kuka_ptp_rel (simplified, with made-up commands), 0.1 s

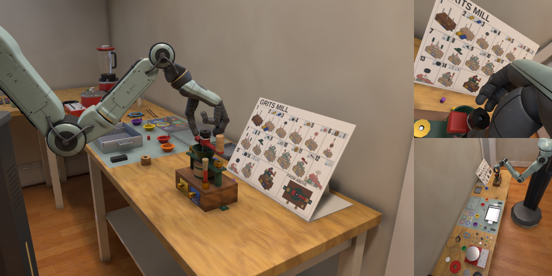R joints 83 23 111 -6 -98 7, 152 -588 1000, 0 0 -100, -5 -100 0, 42, tips 20 26 148, 31 87 150, 8 86 150, -13 48 80. Torso joints 661. Base. Camera -849 -451 1327, 94 -13 -33, -14 -99 0

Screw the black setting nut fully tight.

PTP_REL {A1 0.08, A2 -0.14, A3 0.19, A4 0.05, A5 -0.05, A6 -0.06}
GRIP(37.7)
SET_thumb({thumb_x -0.1, thumb_y 2.7, thumb_z 0.0})
SET_index({index_x 0.0, index_y -2.4, index_z 0.1})
SET_middle({middle_x 0.0, middle_y -3.1, middle_z 0.0})
